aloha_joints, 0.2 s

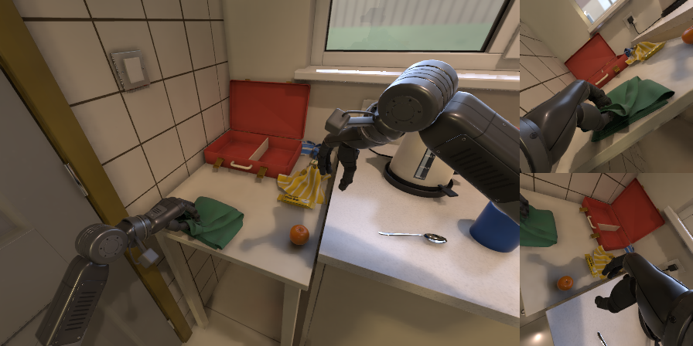R joints 93 20 -59 91 67 -89 30, 541 -6 1051, 0 0 -100, 82 57 0, 46, tips 15 17 124, 24 77 125, 6 78 125, -10 40 66, -21 39 60. L joints 1 32 24 123 56 -57 -15, 473 353 874, 51 -14 -85, -82 22 -53, 0, tips 16 -41 123, 24 -57 125, 5 -55 125, -10 -43 56, -22 -42 51. Torso joints 225. Base. Head 17 29. Camera 133 29 1330, 78 26 -57, 30 -95 -3
[0.011, 0.561, 0.417, 2.145, 0.977, -0.997, -0.256, 0.00, 0.016, -0.041, 0.123, 0.024, -0.057, 0.125, 0.005, -0.055, 0.125, -0.010, -0.043, 0.056, -0.022, -0.042, 0.051, 1.626, 0.347, -1.024, 1.594, 1.176, -1.549, 0.517, 0.48, 0.015, 0.017, 0.124, 0.024, 0.077, 0.125, 0.006, 0.078, 0.125, -0.010, 0.040, 0.066, -0.021, 0.039, 0.060, 0.225, 0.000, 0.000, 0.000, 0.304, 0.506]

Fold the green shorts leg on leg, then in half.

[0.012, 0.565, 0.416, 2.147, 0.974, -1.005, -0.249, 0.00, 0.017, -0.056, 0.117, 0.022, -0.048, 0.121, 0.005, -0.048, 0.121, -0.010, -0.043, 0.056, -0.021, -0.042, 0.051, 1.626, 0.347, -1.024, 1.594, 1.176, -1.549, 0.518, 0.48, 0.015, 0.017, 0.124, 0.024, 0.077, 0.125, 0.006, 0.077, 0.125, -0.010, 0.040, 0.066, -0.021, 0.039, 0.060, 0.225, 0.000, 0.000, 0.000, 0.305, 0.506]
